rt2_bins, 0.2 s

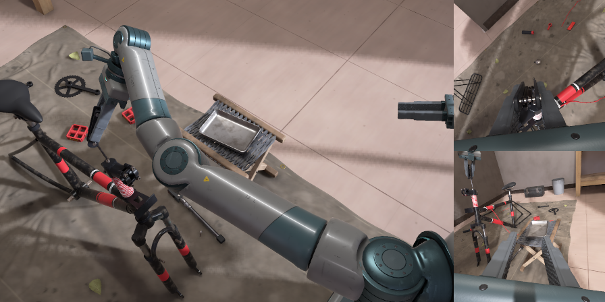R 650 -88 586, 33 91 -26, 85 -41 -33, 45. L 568 793 696, -36 49 -79, 93 24 -27, 28. Camera -166 537 1596, 58 -7 -81, -11 -99 1

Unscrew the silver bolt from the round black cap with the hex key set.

0 128 129 128 128 128 128 166 125 129 129 123 118 90 255
